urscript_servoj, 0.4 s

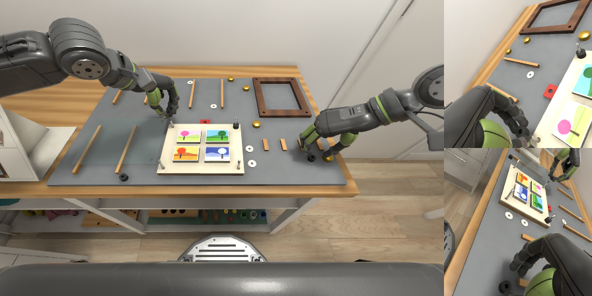R joints 114 82 -107 125 118 -64 -36, 340 -245 56, -1 0 -100, 27 96 -1, 29, tips 15 25 125, 24 68 125, 7 69 126, -10 40 66, -21 39 60. L joints 111 56 -99 121 82 -62 40, 449 148 90, -1 0 -100, -86 50 1, 9, tips 16 -37 124, 24 -61 125, 6 -60 125, -10 -43 56, -22 -41 51. Torso joints 270. Base. Head 0 54. Camera 94 -1 409, 59 0 -81, 0 -100 0
servoj([1.9929, 1.4327, -1.8613, 2.1766, 2.0594, -1.1125, -0.6253]) # right
rq_move(179) # right
set_thumb([0.015, 0.025, 0.125]) # right
set_index([0.024, 0.068, 0.125]) # right
set_middle([0.007, 0.069, 0.126]) # right
set_ring([-0.010, 0.040, 0.066]) # right
set_little([-0.021, 0.039, 0.060]) # right
servoj([1.9335, 0.9705, -1.7242, 2.1109, 1.4298, -1.0780, 0.6979]) # left
rq_move(232) # left
set_thumb([0.016, -0.037, 0.124]) # left
set_index([0.024, -0.061, 0.125]) # left
set_middle([0.006, -0.060, 0.125]) # left
set_ring([-0.010, -0.043, 0.056]) # left
set_little([-0.022, -0.041, 0.051]) # left
set_torso([0.270])
set_base([0.000, 0.000, 0.0000])
set_head([-0.0025, 0.9422])

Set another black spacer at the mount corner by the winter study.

servoj([1.9297, 1.4410, -1.8900, 2.1846, 2.0129, -1.0500, -0.6571]) # right
rq_move(211) # right
set_thumb([0.015, 0.032, 0.125]) # right
set_index([0.024, 0.063, 0.125]) # right
set_middle([0.007, 0.063, 0.126]) # right
set_ring([-0.010, 0.040, 0.065]) # right
set_little([-0.022, 0.039, 0.059]) # right
servoj([1.9218, 0.9780, -1.7293, 2.1181, 1.4149, -1.0697, 0.7005]) # left
rq_move(255) # left
set_thumb([0.015, -0.048, 0.120]) # left
set_index([0.023, -0.055, 0.123]) # left
set_middle([0.006, -0.055, 0.122]) # left
set_ring([-0.010, -0.044, 0.056]) # left
set_little([-0.021, -0.041, 0.051]) # left
set_head([-0.0001, 0.9415])
